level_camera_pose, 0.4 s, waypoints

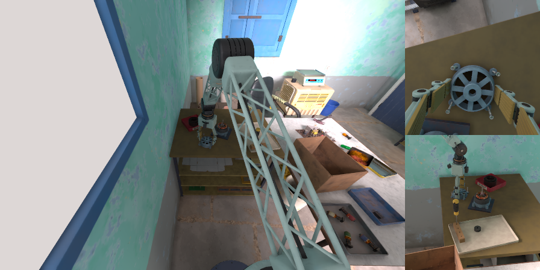R 37 805 856, 0 100 0, -92 0 40, 105. Base. Camera 837, 0 66 75, 100 0 0
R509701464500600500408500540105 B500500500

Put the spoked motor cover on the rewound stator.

R509694464500600500408500540095
